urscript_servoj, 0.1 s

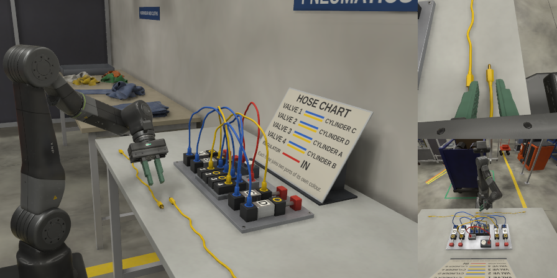R joints -32 10 108 -36 86 -50, 386 -12 69, 5 -66 -75, -100 -5 -3, 24. Torso joints 282. Base. Camera 69 -1106 551, 39 87 -30, 92 -40 2
servoj([-0.5599, 0.1720, 1.8812, -0.6284, 1.4942, -0.8664])
rq_move(200)
set_torso([0.282])
set_base([0.000, 0.000, 0.0000])

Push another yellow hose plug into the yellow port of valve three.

servoj([-0.6141, 0.2173, 1.9112, -0.6546, 1.5137, -0.8119])
set_base([0.000, 0.000, 0.0003])
